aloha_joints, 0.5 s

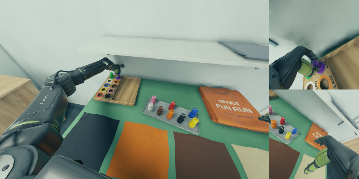R joints 30 126 -19 133 103 -47 34, 343 -359 223, 0 0 -100, 100 0 0, 96, tips 15 -12 123, 21 106 124, 4 106 125, -13 107 122, -28 104 102. L joints 84 42 -89 54 63 -40 35, 720 386 69, 21 3 -98, -96 -17 -21, 20, tips 15 -28 124, 24 -61 125, 6 -63 125, -10 -43 56, -22 -42 51. Torso joints 335. Base. Head 18 42. Camera 101 26 511, 71 23 -67, 31 -95 0
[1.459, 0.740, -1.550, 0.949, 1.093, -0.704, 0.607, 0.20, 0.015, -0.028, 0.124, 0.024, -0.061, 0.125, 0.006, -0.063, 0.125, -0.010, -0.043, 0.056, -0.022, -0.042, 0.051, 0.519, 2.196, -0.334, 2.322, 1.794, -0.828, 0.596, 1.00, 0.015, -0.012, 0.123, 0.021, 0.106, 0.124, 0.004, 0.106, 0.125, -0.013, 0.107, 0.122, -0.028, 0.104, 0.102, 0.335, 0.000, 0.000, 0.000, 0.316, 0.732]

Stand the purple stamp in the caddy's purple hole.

[1.453, 0.739, -1.549, 0.947, 1.088, -0.700, 0.611, 0.05, 0.015, -0.043, 0.120, 0.023, -0.056, 0.124, 0.006, -0.055, 0.122, -0.010, -0.043, 0.056, -0.021, -0.041, 0.051, 0.518, 2.196, -0.333, 2.322, 1.794, -0.828, 0.596, 1.00, 0.015, -0.012, 0.123, 0.021, 0.106, 0.124, 0.004, 0.106, 0.125, -0.013, 0.107, 0.122, -0.028, 0.104, 0.102, 0.335, 0.000, 0.000, 0.000, 0.315, 0.732]
